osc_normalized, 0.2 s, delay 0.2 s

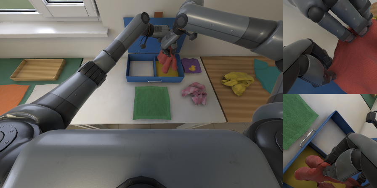R 579 -174 235, 16 -41 -90, 5 91 -41, 2, tips 16 33 125, 24 52 125, 6 52 126, -13 49 122. L 699 -167 233, 37 -49 -79, 12 87 -49, 1, tips 16 -39 123, 25 -58 124, 6 -54 127, -13 -48 121. Base. Head 0 63. Camera 113 -1 626, 45 0 -89, 0 -100 0

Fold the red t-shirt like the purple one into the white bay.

[-0.002, -0.003, -0.137, 0.000, 0.000, 0.000, 1.00, 0.000, 0.000, 0.000, 0.000, 0.000, 0.000, 0.000, 0.000, 0.000, 0.000, 0.000, 0.000, -0.001, -0.009, -0.138, 0.000, 0.000, 0.000, 1.00, 0.000, 0.000, 0.000, 0.000, 0.000, 0.000, 0.000, 0.000, 0.000, 0.000, 0.000, 0.000, 0.000, 0.000, 0.000, 0.000, 0.000]
